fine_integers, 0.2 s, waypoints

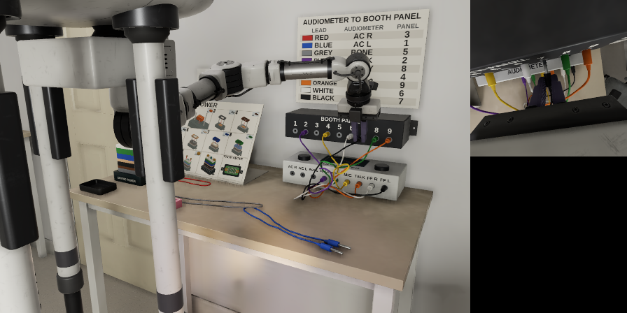R 805 -325 193, 35 0 -94, 0 -100 0, 12. Base. Camera -361 -603 438, 82 51 -26, 52 -85 -1
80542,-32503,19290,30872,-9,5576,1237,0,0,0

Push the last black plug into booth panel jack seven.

81148,-32438,19291,30870,66,5582,43,7,2,2
